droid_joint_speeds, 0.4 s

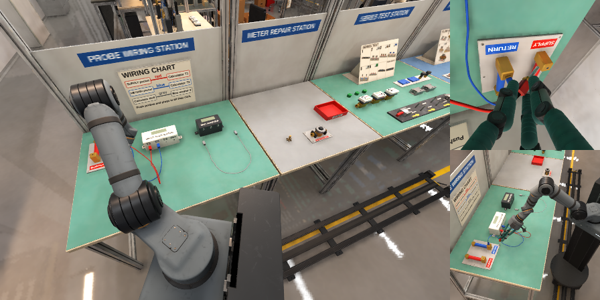R joints 26 29 47 115 -41 -36 21, 594 -412 158, 66 -23 -72, 23 97 -10, 18. Torso joints 882. Base. Camera -49 92 862, 10 -64 -76, -99 -15 0

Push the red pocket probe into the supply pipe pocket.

[-0.13, 0.01, 0.07, -0.22, -0.18, 0.07, -0.78, 0.94, 0.000, 0.000, 0.000, 0.000]
